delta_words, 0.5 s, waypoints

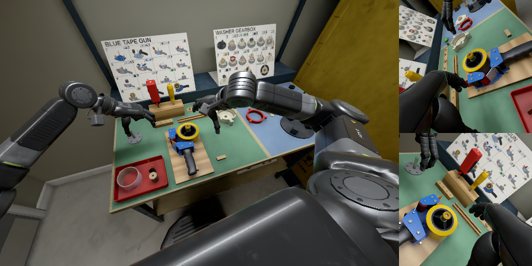R 25 393 379, -3 100 2, -60 -3 80, 96, tips 15 -24 116, 21 118 117, 4 118 118, -12 119 115, -28 112 96. L -235 420 359, 0 100 0, -84 0 -55, 84, tips 15 3 125, 24 -97 126, 6 -97 125, -10 -40 66, -21 -39 60. Base. Head -22 51. Camera 576, 0 78 63, 100 0 0

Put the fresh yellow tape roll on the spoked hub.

done
